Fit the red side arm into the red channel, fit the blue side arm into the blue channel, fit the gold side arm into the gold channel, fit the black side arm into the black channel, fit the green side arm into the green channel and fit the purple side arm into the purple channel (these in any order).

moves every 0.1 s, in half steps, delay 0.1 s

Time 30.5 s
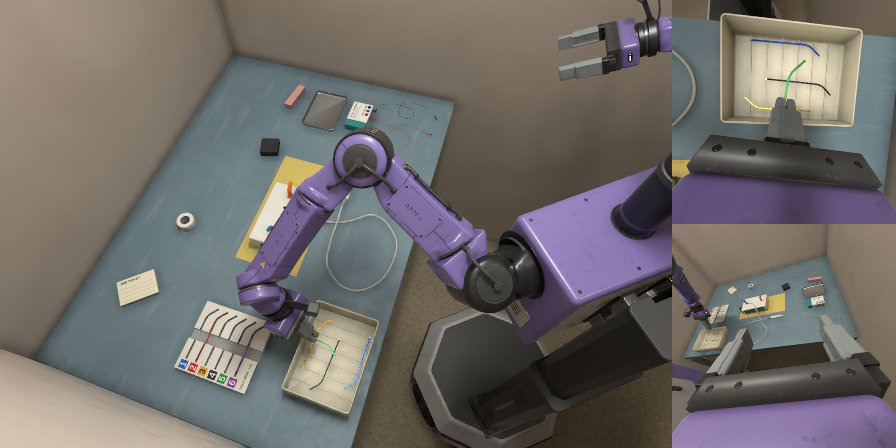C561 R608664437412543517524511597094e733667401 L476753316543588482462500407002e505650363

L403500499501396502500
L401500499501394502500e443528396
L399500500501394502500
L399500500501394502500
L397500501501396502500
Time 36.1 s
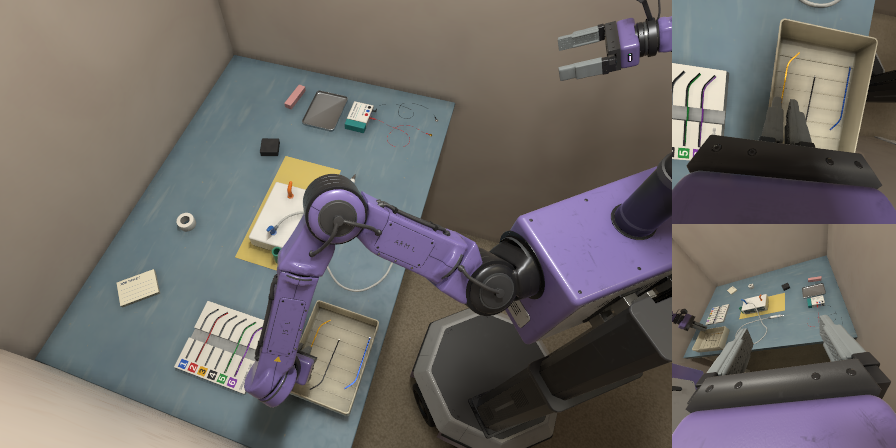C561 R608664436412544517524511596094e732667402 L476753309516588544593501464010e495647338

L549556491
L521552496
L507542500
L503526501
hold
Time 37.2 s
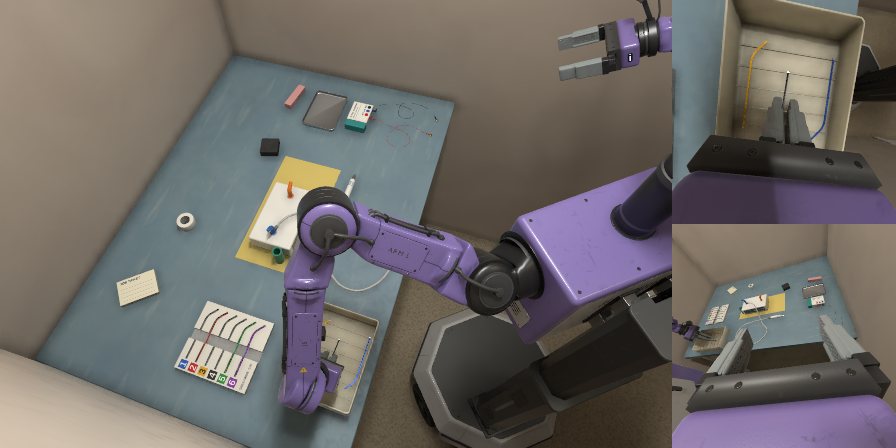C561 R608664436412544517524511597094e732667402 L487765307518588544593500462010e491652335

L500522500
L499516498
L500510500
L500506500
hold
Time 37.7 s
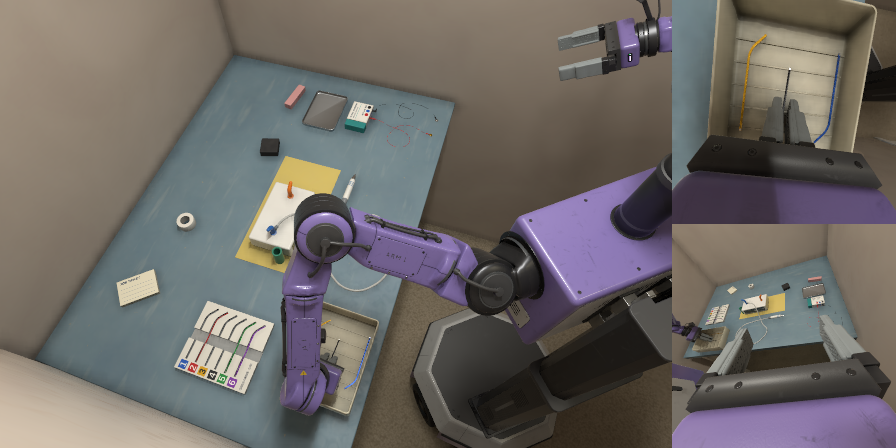C561 R608664436412544517524511597094e732667402 L487769307518588544593500462010e490654333

hold
hold
L500500500500500500490
hold
hold
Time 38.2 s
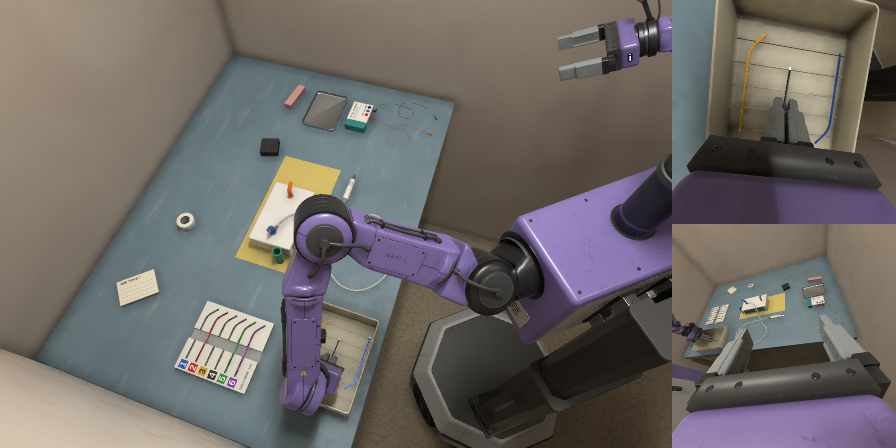C561 R608664436412544517524511597094e732667402 L487769307518588544593500462002e490654333

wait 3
L500488500
L500476500
L500456500
L500440500500502500500
L496430501500510500500e524466532
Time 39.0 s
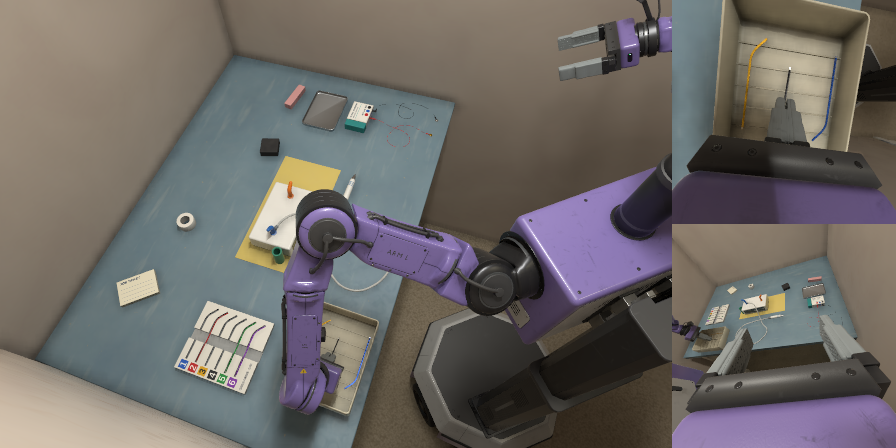C561 R608664436412544517524511596094e732667402 L486765307518588544593500462002e491652334

L491430501502518499500e523470535
L483444504502530499500
L476462504502540499500
L469480504500554500500
L462490504500566500500
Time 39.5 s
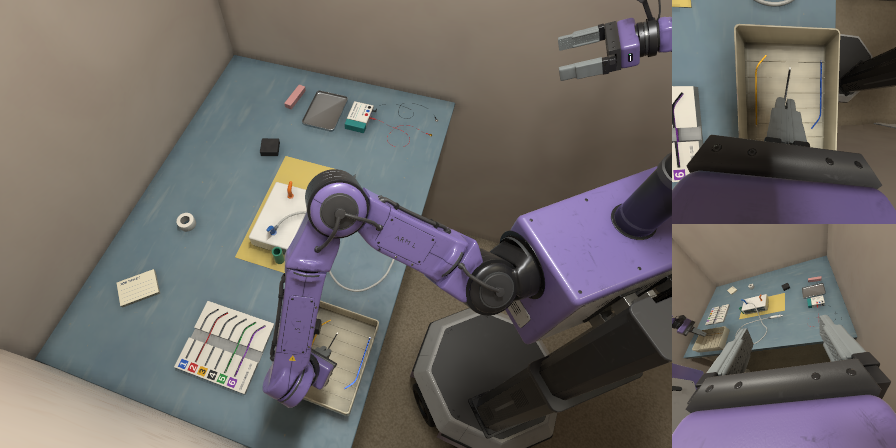C561 R608664436412544517524511596094e732667402 L484754307525588541585500448002e495647340

L454496507500578500500e497524528
L447498507500588500500e495530532
L441500505500596500500e495534537
L437502506500600500500e497534535
L436502504500602500500e500534536
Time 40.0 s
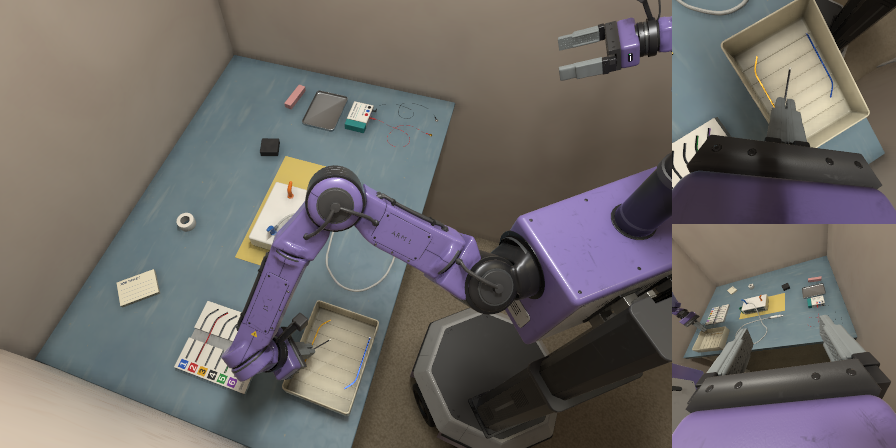C561 R608664436412543517524511597094e732667402 L474753308543588521544500410002e494651345

L434500505500602500500e502534539
L431500505498602501500e506532542
L430500506498602501500e509530542
L430500506498602501500e510528541
L427500505500602500500e513528542
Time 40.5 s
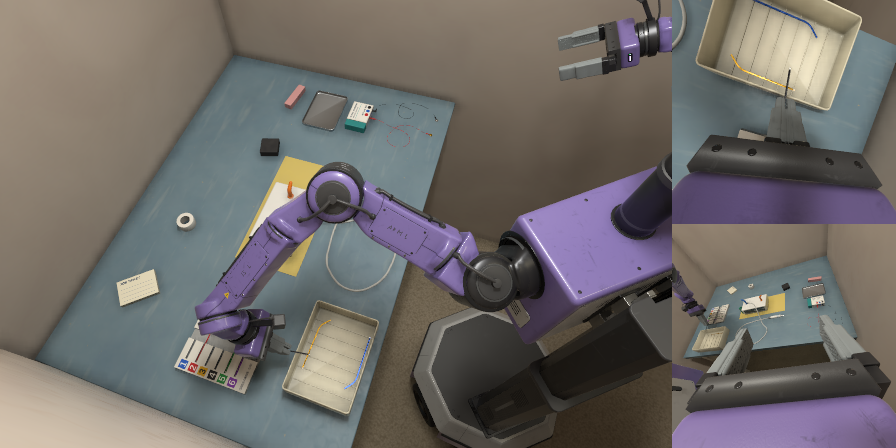C561 R608664436412544517524511596094e732667402 L461753309546588488475500403002e495658352

L427500505500602500500e516524542
L425500506500602500500e519518540
L425500509501602502500e521514539
L423498510498602501500
L423498510499602503500
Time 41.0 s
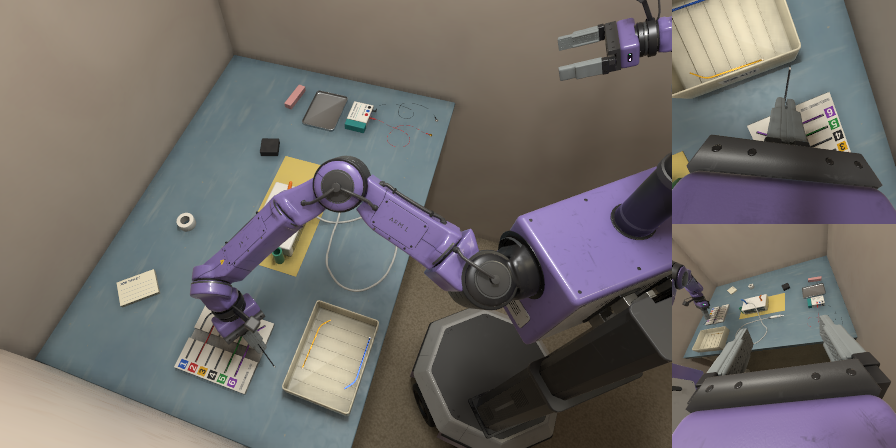C561 R608664436412544517524511596094e732667402 L446753310528588462419501442002e497663360

L423498510498600501500
L428500511501594502500
L436500511501584502500
L445500510501572502500e508488504
L452498508499560503500
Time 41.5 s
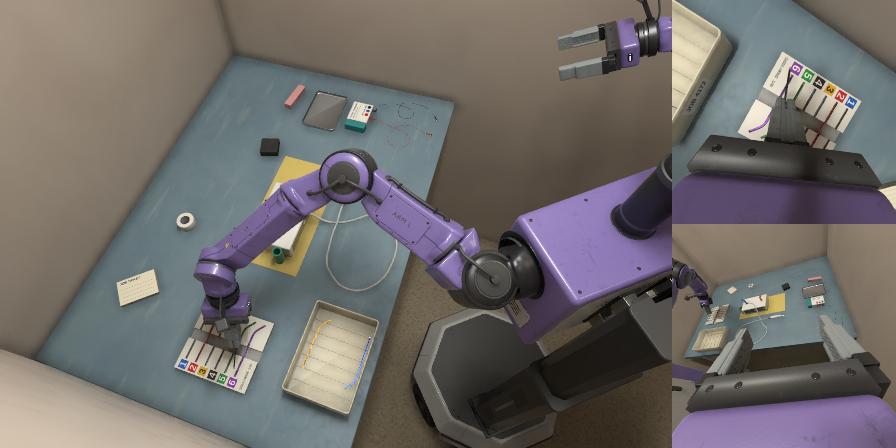C561 R608664436412544517524511596094e732667402 L432753313499588453400501503002e500662364

L464500507498548501500
L473504506500536500500
L483520504500524500500
L491536501
L496552501
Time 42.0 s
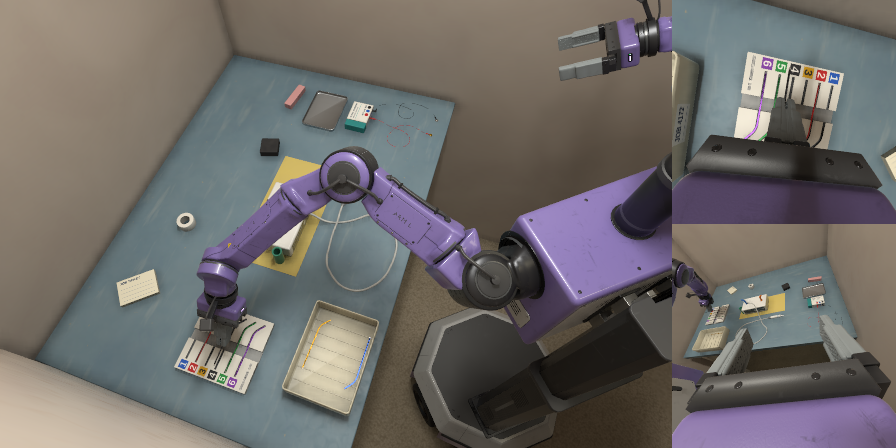C561 R608664436412544517524511597094e732667402 L426754314486588455405500531002e500661363

L497560499
L500556500
L500546500
L500528500
L502514499
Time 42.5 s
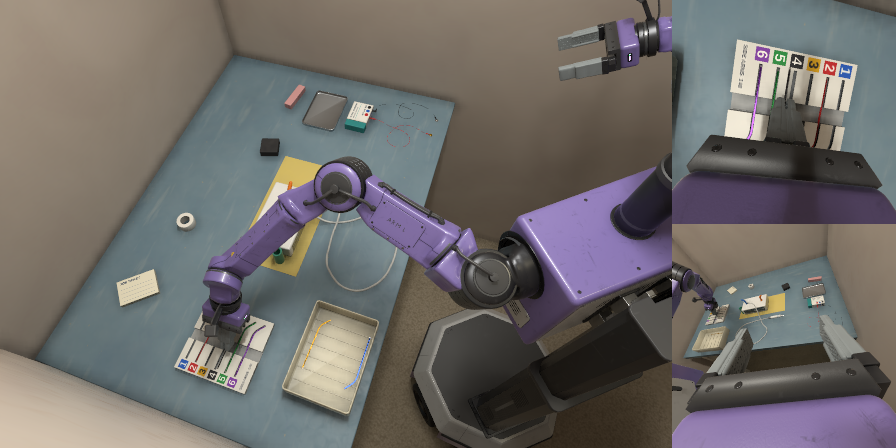C561 R608664436412544517524511596094e732667402 L425765314485588455405500532002e498667363

hold
hold
hold
L494500502
L489502505
L484504506
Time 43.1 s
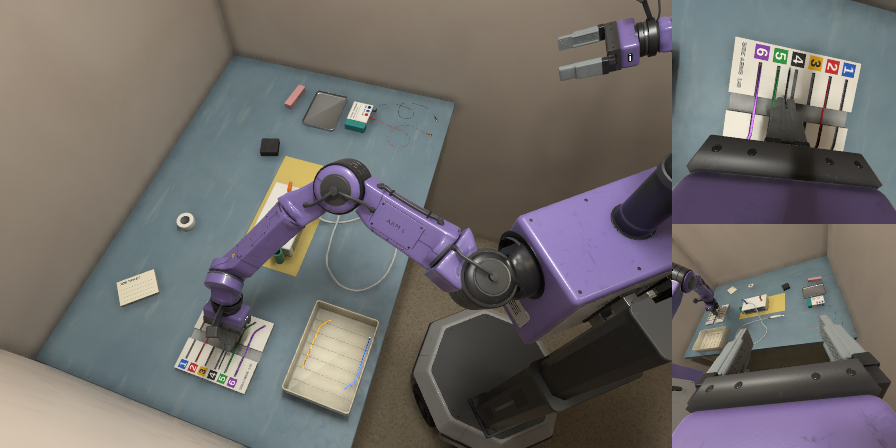C561 R608664436412544517524511597094e732667402 L425766314485588455405500532002e497668362

L486504504
L489504502
L494506502501502502500
L498508501
L500508500
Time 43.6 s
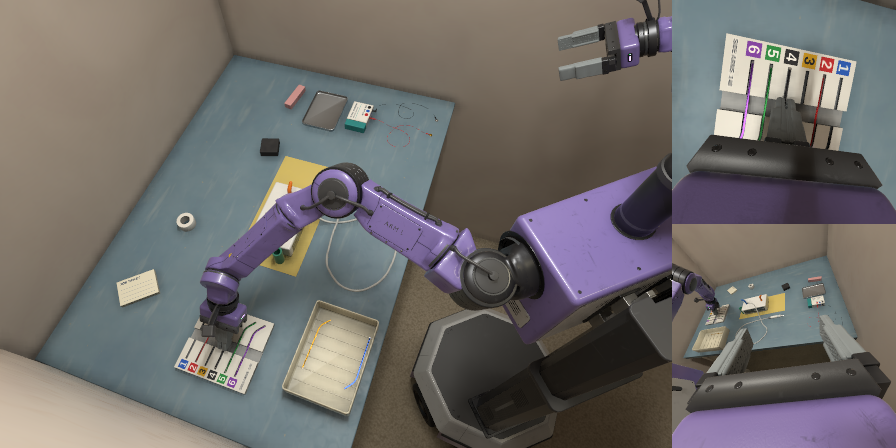C561 R608664436412544517524511597094e732667402 L423767315485588455405500532002e496670361

L500508500500500500500
L500508500
L500506500
L500506500
hold
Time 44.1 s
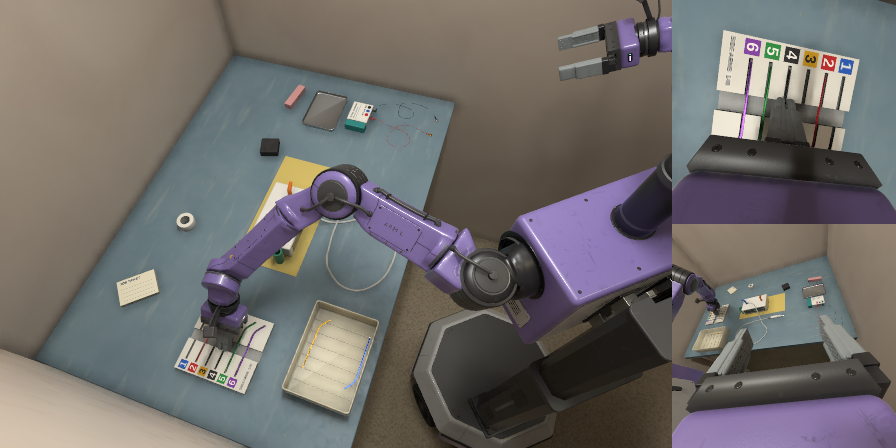C561 R608664436412544517524511597094e732667402 L423768315484588455405500533002e496671361

hold
hold
L500500500500500500510
L500500500500500500508
hold
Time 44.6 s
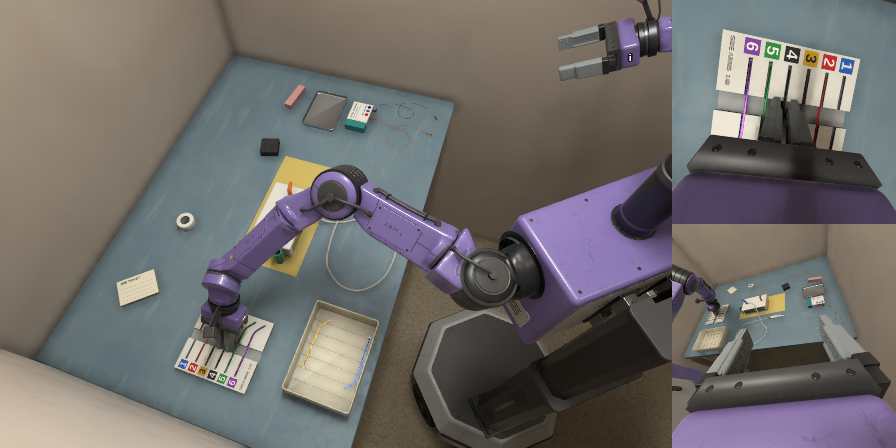C561 R608664436412544517524511597094e732667402 L423769315484588455405500533012e496671361

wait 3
L500488500
L502476499
L506456498
L517440501e522454514
L551430497e540434528
